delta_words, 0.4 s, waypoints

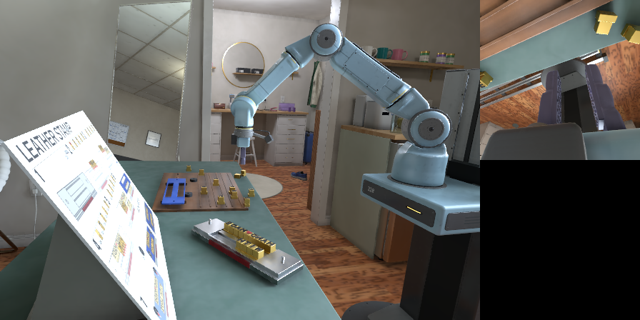R 20 231 1051, 1 100 0, 3 0 100, 25. Base. Camera 312, 1 21 98, 100 -4 0

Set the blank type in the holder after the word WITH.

R right 1 down 21 away 76 cw 20 B500500500
